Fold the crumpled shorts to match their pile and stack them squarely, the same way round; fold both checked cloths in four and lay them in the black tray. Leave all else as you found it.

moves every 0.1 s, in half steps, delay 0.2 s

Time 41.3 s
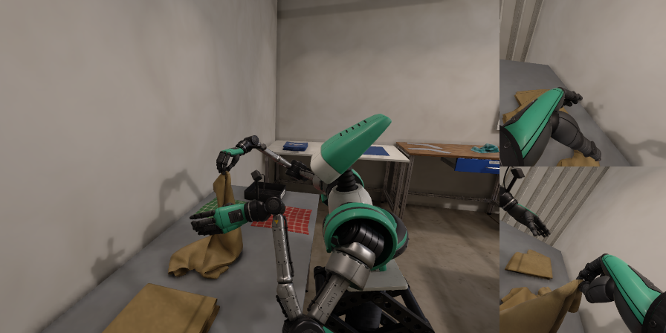C517 R467583512465585461443448436000t515550620i523560626m505553623r488551622l472553609e559602577 L460591431437535569574500568096t515512623i521394624m504394625r488393622l472396602e525644368

R529552544510506492500
R529550544509506490500
R529552544509506490500
R527552545509506490500
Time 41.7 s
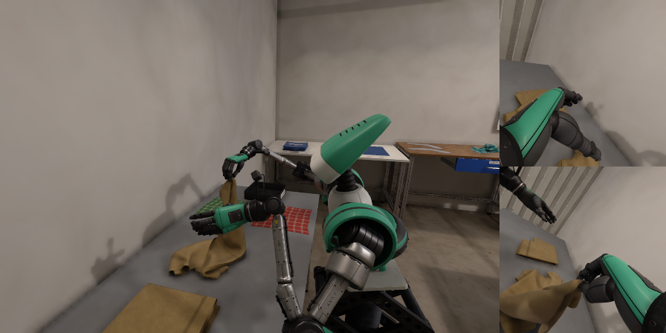C517 R473594521469590468438456436000t515550620i523560626m505553623r488551622l472553609e568604581 L460591431437535569574500568096t515512623i521394624m504394625r488393622l472396602e525644368

R527552545509506490500
R528552543509504490500
R528552543509506490500
R529552544507506491500
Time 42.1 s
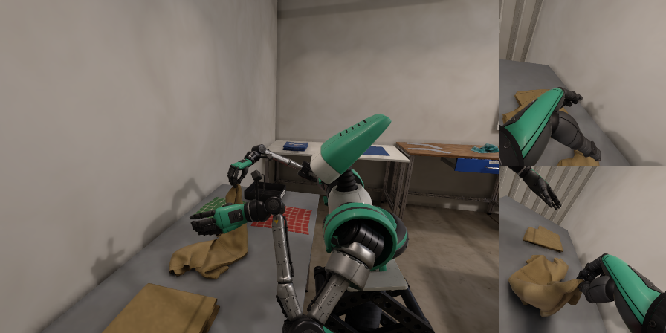C517 R478605530474593475432464436000t515550620i523560626m505553623r488551622l472553609e577605584 L460591431437535569574500568096t515512623i521394624m504394625r488393622l472396602e525644368

R529552544507506491500
R529552544510506492500
R529552544510506492500
R529552544509506490500
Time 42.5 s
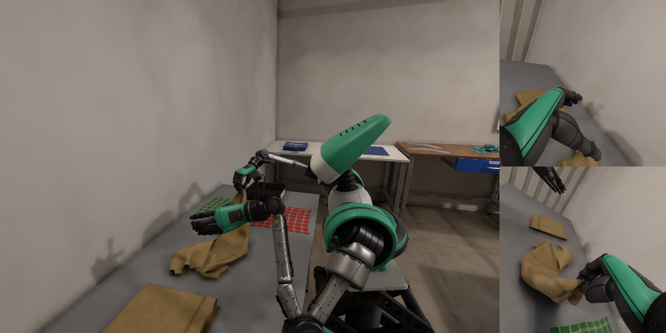C517 R484616540479596480428471437000t515550620i523560626m505553623r488551622l472553609e586605586 L460591431437535569574500568096t515512623i521394624m504394625r488393622l472396602e525644368

R528550543509504490500
R523542536508504493500
R518530527504504494500
R510516515503502497500
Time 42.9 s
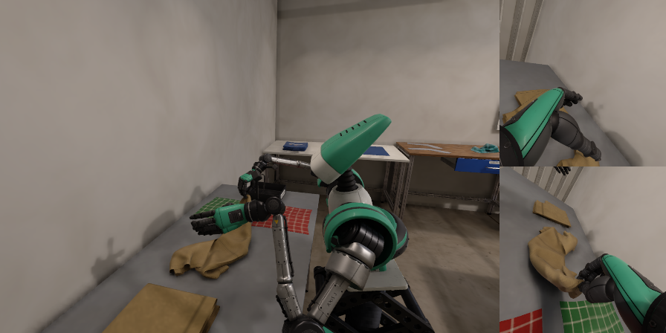C517 R490626549484598487424480439000t514550620i523560626m505553623r488551622l472553609e594603586 L460591431437535569574500568096t515512623i521394624m504394625r488393622l472396602e525644368

hold
hold
hold
hold
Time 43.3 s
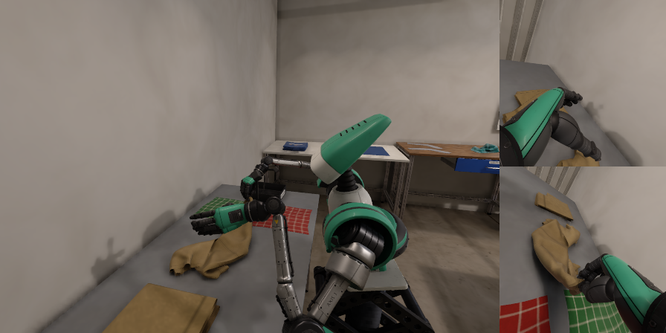C517 R492631553486599490422483439000t515550620i523560626m505553623r488551622l472553609e597602586 L460591431437535569574500568096t515512623i521394624m504394625r488393622l472396602e525644368

hold
hold
hold
hold
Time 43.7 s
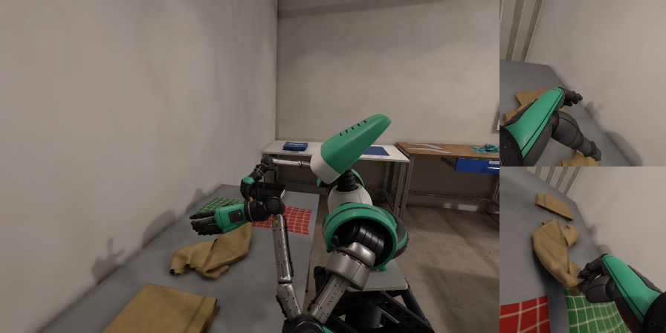C517 R492631553487599490422483439000t515550620i523560626m505553623r488551622l472553609e597602586 L460591431437535569574500568096t515512623i521394624m504394625r488393622l472396602e525644368

hold
hold
hold
hold
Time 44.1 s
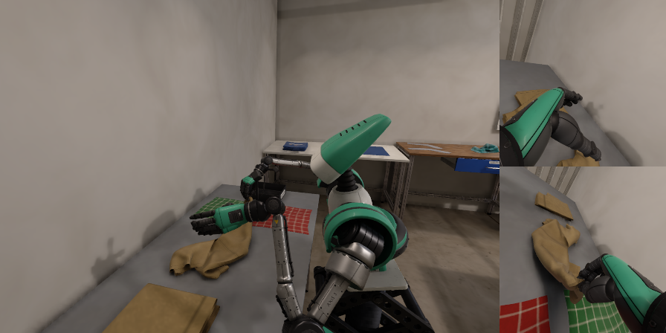C517 R492630553486599490422483439000t515551620i523560626m505553623r488551622l472553609e597602586 L460591431437535569574500568096t515512623i521394624m504394625r488393622l472396602e525644368

hold
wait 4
L497500497496504501500t500497501i500503501m500504500r500504500l500503502
L491500495493510503500t500491501i500509501m500509500r500510500l500507504
L486500493487516505500t500488501i500511501m500512500r500512500l500509505
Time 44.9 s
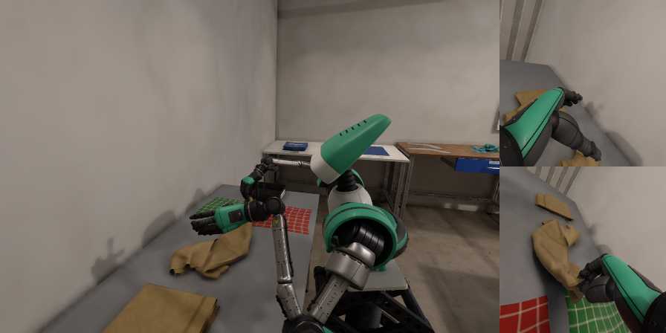C517 R492630552486599490422483439000t515551620i523560626m505553623r488551622l472553609e597602586 L460591431437535569574500568096t515512623i521394624m504394625r488393622l472396602e525644368

L481502490483522507500t500488500i500512500m500512500r500512500l501509504
L478502489480524508500t500489500i500511500m500512500r500512500l501510504
L478504489479526506500t500497500i500501500m500501500r500506500l500505502
L479504491479526506500t500485500i500508500m500505500r500506500l500506501
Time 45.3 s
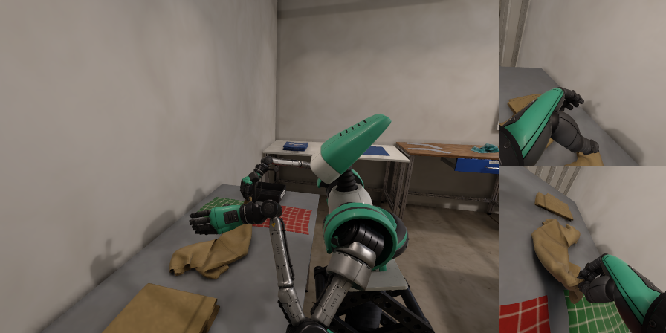C517 R492630553486599490422483439000t515551620i523560626m505553623r488551622l472553609e597602586 L457591430443538572580507559079t515500624i521406626m504406625r488406622l472405607e527644364

L479508491481524506500t500495500i500504500m500504500
L479508491481524507500i500504500m500505500
L480508493480524508500t500496500i500502500
L480508493480524508500t500502500i500501500m500501500
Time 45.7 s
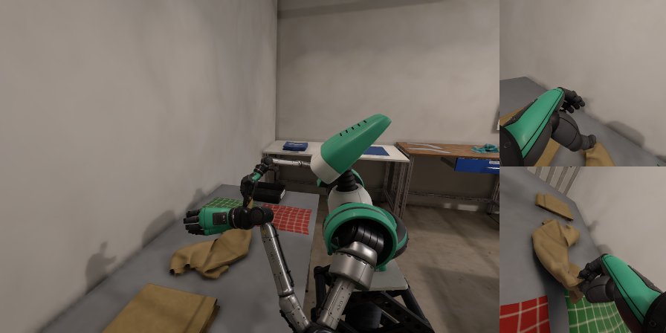C517 R492630552486599490422483439000t515551620i523560626m505553623r488551622l472553609e597602586 L453593428454547576589519542059t515488625i521415626m504413625r488414622l473414610e530642360

L480510493481524507500m500501500
L478510494481524507500
L479512496480526508500
L479512496479526506500
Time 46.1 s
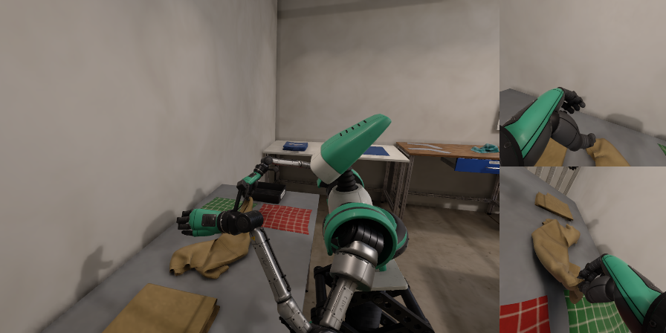C517 R492630553486599490422483439000t515551620i523560626m505553623r488551622l472553609e597602586 L450595427465555575593528523059t515489625i521416626m504415625r488415622l474417611e531639357

L481512497481524506500
L481512497481524506500
L480514497480524508500
L480514497480524508500
